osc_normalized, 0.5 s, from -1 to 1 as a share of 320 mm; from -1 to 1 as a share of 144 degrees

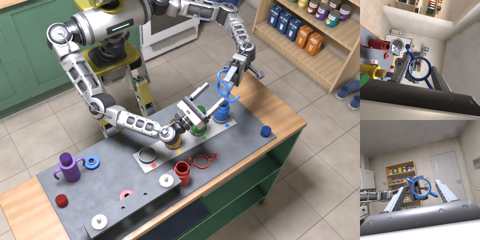R 569 99 297, -1 89 45, 100 0 2, 76. L 569 156 298, 45 -89 1, -3 0 100, 57. Base. Camera 1141 -494 1185, -48 38 -79, 58 81 4

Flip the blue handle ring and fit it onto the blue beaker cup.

[0.000, 0.093, -0.001, 0.008, -0.014, 0.001, -0.39, 0.000, 0.000, 0.000, 0.000, 0.000, 0.000, 0.14, 0.000, 0.000, 0.000]
